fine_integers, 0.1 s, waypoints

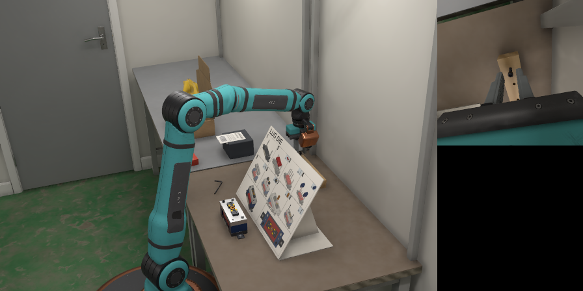R 603 420 69, 0 0 -100, 96 29 0, 24. Base. Camera 360 -1512 1108, -4 89 -46, 100 1 -6
60345,42026,6946,-18707,-25199,-42,2368,0,0,0

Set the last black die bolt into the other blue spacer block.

60349,42031,6934,-18842,-25203,-1,0,66,-51,0
